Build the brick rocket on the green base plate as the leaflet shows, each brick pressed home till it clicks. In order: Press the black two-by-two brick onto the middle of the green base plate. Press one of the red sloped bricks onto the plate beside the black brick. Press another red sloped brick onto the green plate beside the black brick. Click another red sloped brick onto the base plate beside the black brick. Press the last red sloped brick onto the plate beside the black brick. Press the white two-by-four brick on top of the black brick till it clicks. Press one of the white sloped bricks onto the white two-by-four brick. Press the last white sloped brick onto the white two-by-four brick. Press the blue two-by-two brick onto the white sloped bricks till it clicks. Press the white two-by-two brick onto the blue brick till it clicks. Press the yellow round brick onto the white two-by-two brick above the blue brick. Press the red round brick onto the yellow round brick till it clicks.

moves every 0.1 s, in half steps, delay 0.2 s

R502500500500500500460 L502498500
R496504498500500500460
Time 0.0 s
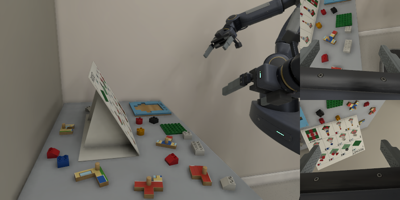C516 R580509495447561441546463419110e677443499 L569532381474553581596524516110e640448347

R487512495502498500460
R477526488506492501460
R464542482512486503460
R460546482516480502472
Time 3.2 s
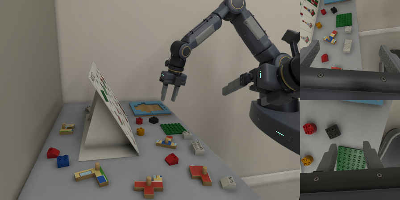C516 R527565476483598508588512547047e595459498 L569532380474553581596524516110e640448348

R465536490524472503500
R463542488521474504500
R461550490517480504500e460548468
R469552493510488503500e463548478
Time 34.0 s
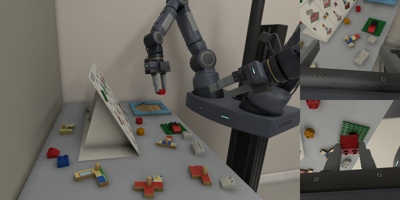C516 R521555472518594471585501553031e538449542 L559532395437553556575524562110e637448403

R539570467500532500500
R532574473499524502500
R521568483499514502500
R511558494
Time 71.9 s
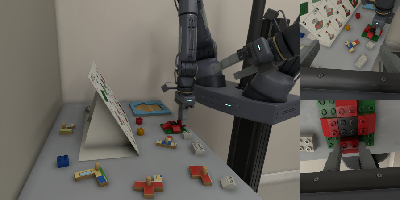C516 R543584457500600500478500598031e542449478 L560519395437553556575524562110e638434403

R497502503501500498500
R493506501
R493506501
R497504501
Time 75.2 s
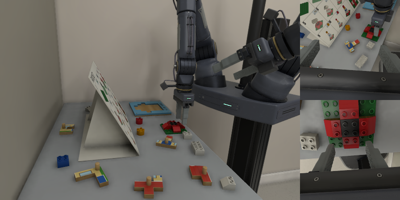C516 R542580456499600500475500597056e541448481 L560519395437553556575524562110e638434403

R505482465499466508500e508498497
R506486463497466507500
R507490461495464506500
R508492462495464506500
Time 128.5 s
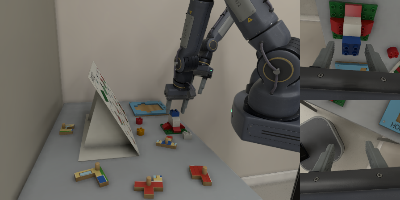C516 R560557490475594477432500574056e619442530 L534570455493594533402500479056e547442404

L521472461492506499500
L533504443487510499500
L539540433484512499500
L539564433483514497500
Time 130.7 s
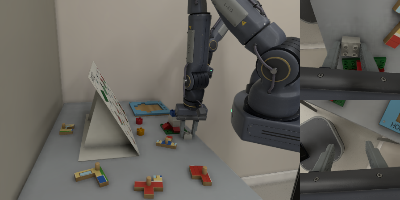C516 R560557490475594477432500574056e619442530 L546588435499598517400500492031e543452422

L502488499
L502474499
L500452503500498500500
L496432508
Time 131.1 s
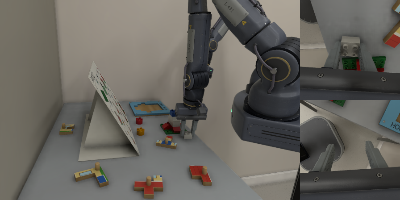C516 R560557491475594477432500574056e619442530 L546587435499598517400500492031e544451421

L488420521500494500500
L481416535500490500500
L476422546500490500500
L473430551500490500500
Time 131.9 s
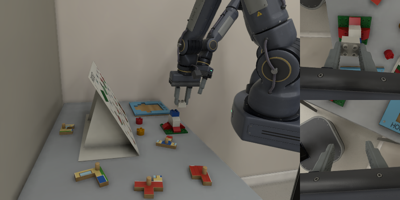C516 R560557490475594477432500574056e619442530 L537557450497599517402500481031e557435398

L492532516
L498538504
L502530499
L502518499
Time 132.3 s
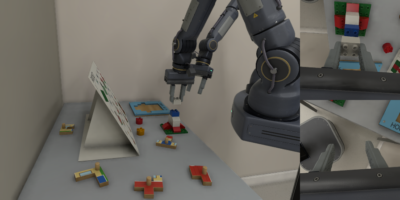C516 R560557491475594477432500574056e619442530 L535559455496598517402500479031e554437403

L502508499
hold
hold
hold
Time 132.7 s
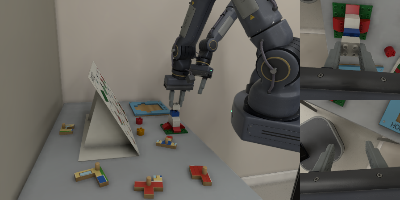C516 R560557490475594477432500574056e619442530 L534564455496598517402500479031e552440407

L499504498500498500500
L498508497
L499508498500498500500
hold
L502502499
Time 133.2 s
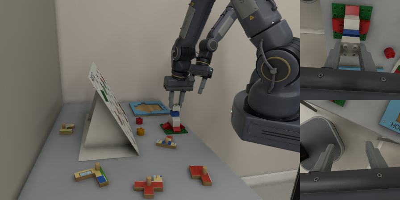C516 R560557490475594477432500574056e619442530 L534565455496598517402500478031e551440408

L502504499
L502510499
L502518499
L502524499
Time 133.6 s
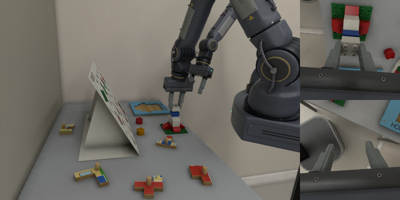C516 R560557490475594477432500574056e619442530 L534566455496598517403500478031e551440409

L502522499
L502524499
L502518499
L502508499
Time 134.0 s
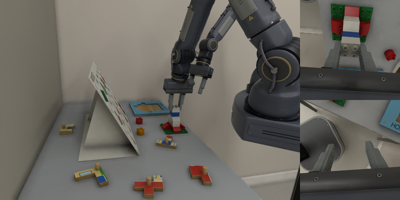C516 R560557490475594477432500574056e619442530 L534568455496598517403500478031e550441410

L500498497
L502496496
L503496498
hold
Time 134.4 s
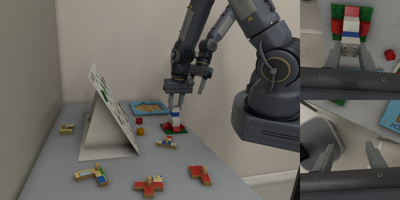C516 R560557491475594477432500574056e619443530 L534568455496598517403500478031e550441409

hold
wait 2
L500498500500500500516
hold
L502498499
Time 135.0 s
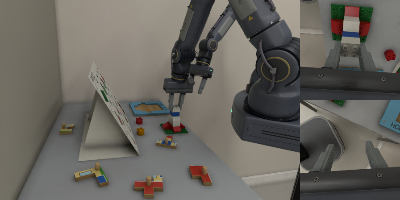C516 R560557490475594477432500574056e619442530 L534567455496598517403500478031e550441409

hold
hold
hold
L502492499
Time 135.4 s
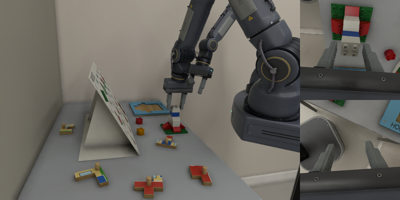C516 R560557490475594477432500574056e619442530 L534567455496598517403500478047e550441409

L502482496
L498464494500498500500
L491444491500492500500
L480444485503484500500
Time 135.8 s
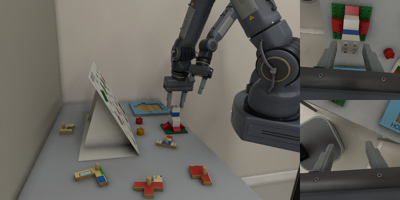C516 R560557491475594477432500574056e619442530 L534565454496599517403500477047e551440408

L463462479504474502500
L451482476504466502500
L447500476506464501500
L445512475507464503500
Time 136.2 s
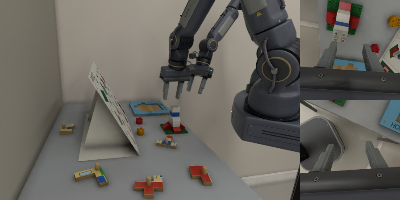C516 R560557490475594477432500574056e619442530 L528555451492598518407500463047e556436399

L451522476505464504500
L452528477503464505500
L455534478503466505500
L456538480503464505500
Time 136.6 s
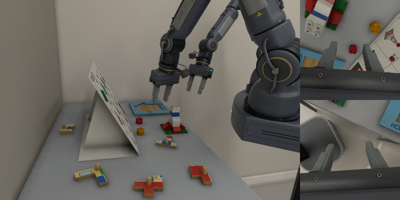C516 R560557490475594477432500574056e619442530 L516558446486597519421500439047e554437399

L460540482503464505500
L464542484503466505500
L467548484503464505500
L471552486503468505500
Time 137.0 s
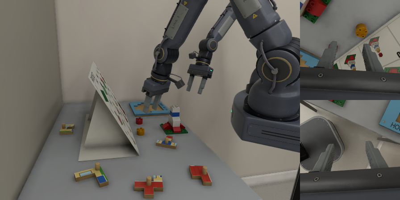C516 R560557490475594477432500574056e619442530 L506567442478596516440500420047e549441407

L475558488503472505500
L483554493502482503500
L490552497
L494540499
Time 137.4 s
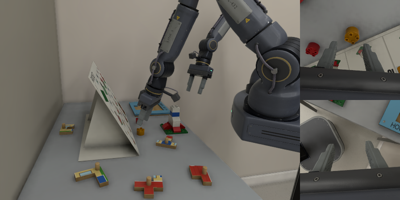C516 R560557490475594477432500574056e619442530 L500579439472595513460500408047e544449417

L500526500500500500500
L502512499
L502504499
hold
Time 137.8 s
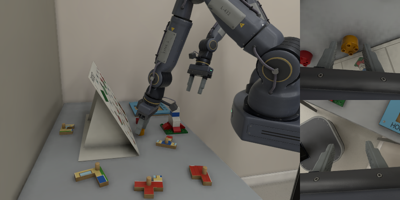C516 R560557490475594477432500574056e619442530 L499587439471595512461500408047e539457422

hold
L502498499498500501460
L502498499498500501460
L503498500500500500460
hold
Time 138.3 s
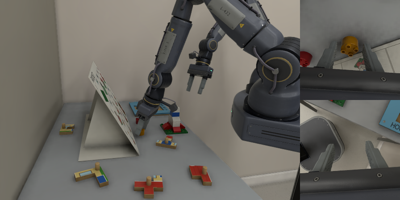C516 R560557490475594477432500574056e619442530 L499587439471595512461500408047e539457423

hold
L500498500500500500467
hold
L502488499
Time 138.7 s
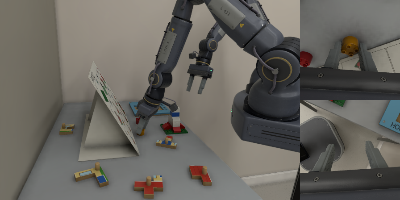C516 R560557490475594477432500574056e619442530 L499587440471595512461500408031e539457423

L503474498
L507452500501502502500
L513432505500506500500
L534422513500514500500
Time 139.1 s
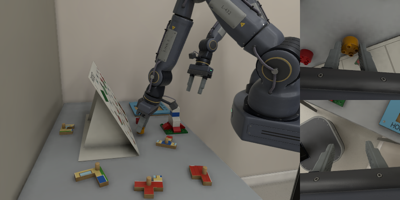C516 R560557490475594477432500574056e619442530 L499585440471595512461500408031e540455422

L551422520500522500500
L562426525500524500500
L570430529499526498500
L574438531499526498500
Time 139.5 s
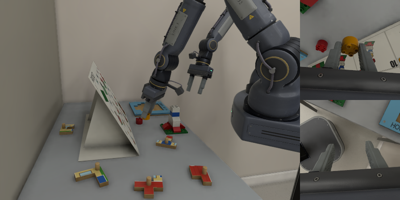C516 R560557490475594477432500574056e619442530 L505569442472595515452500412031e551443415

L576444532502526499500
L575454530502524499500
L566468527500520500500
L555490522500514500500
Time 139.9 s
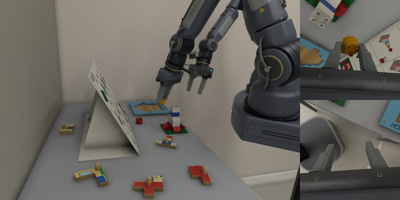C516 R560557490475594477432500574056e619442530 L521555449476595520436500423031e565433408

L543512516500510500500
L523530508
L510536503
L502530499
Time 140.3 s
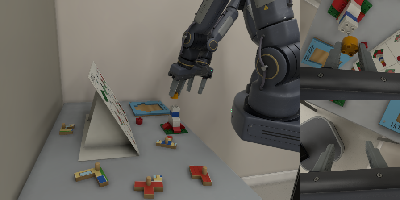C516 R560557490475594477432500574056e619442530 L533552454478595523428500431031e571430408

L500518497
hold
hold
L502500499
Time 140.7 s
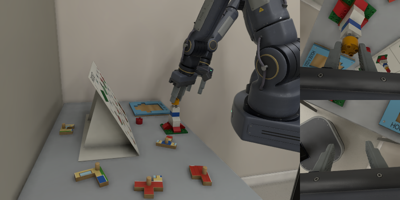C516 R560557491475594477432500574056e619442530 L534559455479595523427500432031e568433414

L502500499
hold
hold
hold
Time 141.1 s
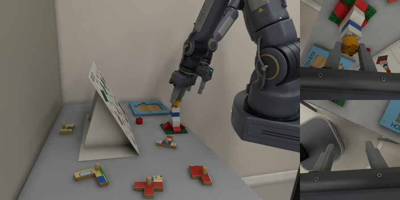C516 R560557490475594477432500574056e619442530 L534559455478595523427500431031e568433415

hold
L500498497
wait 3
L502504499
L500508497
L500508497499500498500
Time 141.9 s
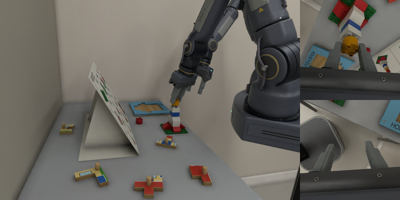C516 R560557490475594477432500574056e619442530 L534559455478595523427500431031e568433415

L502506499
hold
L502504499
L502510499
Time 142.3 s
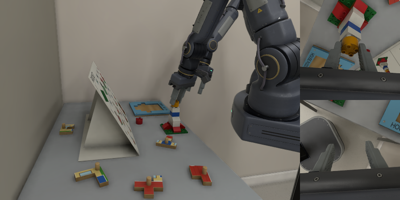C516 R560557490475594477432500574056e619442530 L534561454479595522427500431031e567434416

L502516499
L500520500
L500524500
L502522499
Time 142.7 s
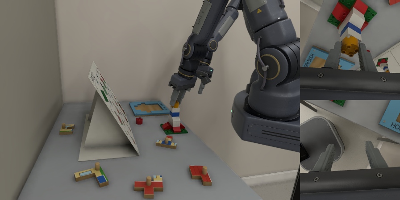C516 R560557490475594477432500574056e619442530 L534562454479595523427500431031e566435417

L502514499
L503502498
L503492498
L503490498
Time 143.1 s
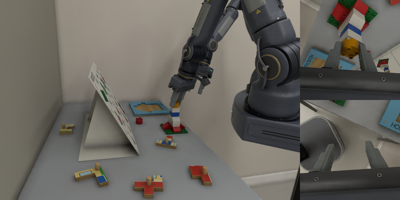C516 R560557490475594477432500574056e619442530 L534563455479595523427500432031e565435418

hold
L502496499
hold
L502498499501500502525
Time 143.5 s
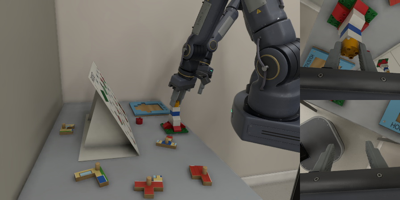C516 R560557491475594477432500574056e619442530 L534562455479595522427500431031e566435417

hold
hold
hold
L500498497
hold
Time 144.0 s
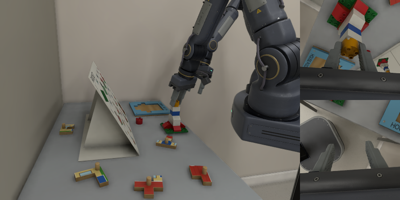C516 R560557491475594477432500574056e619442530 L534562455479595523427500431042e567434417

L502496499
L503488498
L502474496
L498456497500502500500
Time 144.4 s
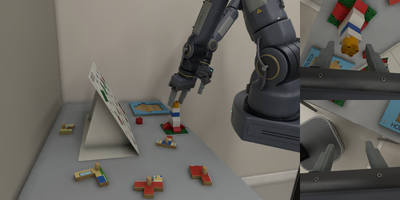C516 R560557490475594477432500574056e619442530 L534562454479595523427500431056e567434417

L487444499
L461458511500504500500
L433484520500506500500
L416514527500508500500
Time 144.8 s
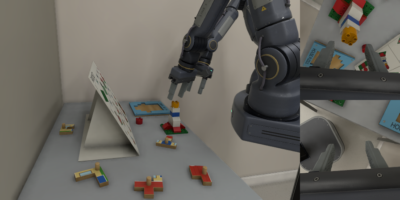C516 R560557490475594477432500574056e619442530 L533553454479595523427500432056e570431408

L415536528501510502500
L419552528501510502500
L424564524501508502500
L433572523504508502500
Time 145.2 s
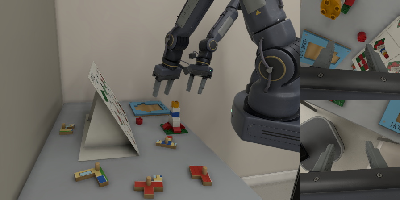C516 R560557491475594477432500574056e619442530 L516555460480595524423500437056e557437408

L442578522504508502500
L456578517501508502500
L470574514
L486562508501502502500
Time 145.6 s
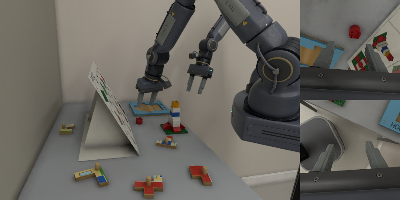C516 R560557490475594477432500574056e619442530 L499573466482595526418500442056e537455415

L495550506
L500530503
L500518500
hold
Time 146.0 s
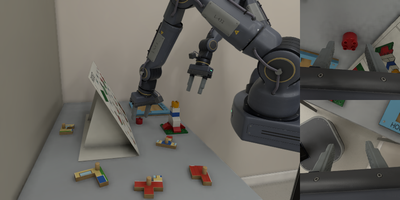C516 R560557490475594477432500574056e619442530 L496586468482595527417500444056e532464420

hold
L502498499
hold
L502500499500500500460
